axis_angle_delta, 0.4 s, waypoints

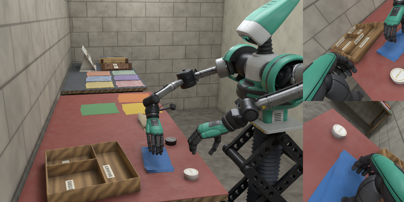R 512 9 56, 1 2 -100, 0 100 2, 65, tips 15 7 124, 21 87 125, 4 87 125, -13 88 122, -28 90 109. L 408 314 185, 11 -21 -97, -93 34 -17, 42, tips 15 -19 124, 21 -75 125, 4 -75 125, -12 -76 122, -28 -78 109. Base. Camera 741 1238 641, -15 -95 -28, -99 16 0

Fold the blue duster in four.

right position: 0.0 -0.5 -3.9; rotation: -0.02 1.00 0.04 0.5; gripper: 6.5; thumb: 0.0 0.0 0.0; index: 0.0 0.0 0.0; middle: 0.0 0.0 0.0; ring: 0.0 0.0 0.0; little: 0.0 0.0 0.0
left position: 0.0 0.0 0.0; gripper: 4.2; thumb: 0.0 0.0 0.0; index: 0.0 0.0 0.0; middle: 0.0 0.0 0.0; ring: 0.0 0.0 0.0; little: 0.0 0.0 0.0
base: 0.0 0.0 0.0
